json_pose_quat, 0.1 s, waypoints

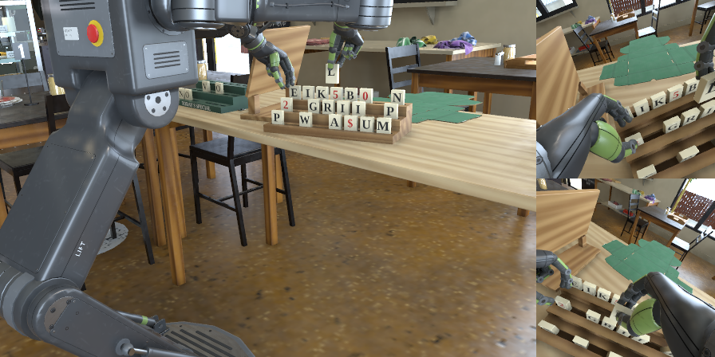R 612 -136 969, -5 35 -94, 99 14 0, 7, tips 15 34 124, 23 56 125, 5 56 125, -10 43 56, -22 42 51. L 591 16 913, 5 -33 -94, -99 -15 0, 30, tips 15 -24 124, 23 -69 126, 7 -69 126, -10 -40 66, -21 -39 60. Base. Camera -624 -913 1127, 73 61 -32, 63 -78 -4
{"right": {"position": [0.612, -0.136, 0.969], "rotation": [0.134, -0.645, -0.743, -0.116], "gripper": 0.007, "thumb": [0.015, 0.034, 0.124], "index": [0.023, 0.056, 0.125], "middle": [0.005, 0.056, 0.125], "ring": [-0.010, 0.043, 0.056], "little": [-0.022, 0.042, 0.051]}, "left": {"position": [0.591, 0.016, 0.913], "rotation": [0.110, 0.746, -0.643, 0.130], "gripper": 0.030, "thumb": [0.015, -0.024, 0.124], "index": [0.023, -0.069, 0.126], "middle": [0.007, -0.069, 0.126], "ring": [-0.010, -0.040, 0.066], "little": [-0.021, -0.039, 0.060]}, "base": [0.000, 0.000, 0.000]}

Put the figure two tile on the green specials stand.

{"right": {"rotation": [0.130, -0.646, -0.744, -0.110], "gripper": 0.000, "thumb": [0.017, 0.052, 0.117], "index": [0.022, 0.048, 0.122], "middle": [0.005, 0.048, 0.122], "ring": [-0.010, 0.044, 0.055], "little": [-0.021, 0.042, 0.051]}, "left": {"position": [0.591, 0.016, 0.899], "rotation": [0.111, 0.747, -0.644, 0.125], "gripper": 0.019, "thumb": [0.015, -0.030, 0.124], "index": [0.023, -0.063, 0.126], "middle": [0.007, -0.063, 0.126], "ring": [-0.010, -0.039, 0.066], "little": [-0.022, -0.039, 0.059]}}
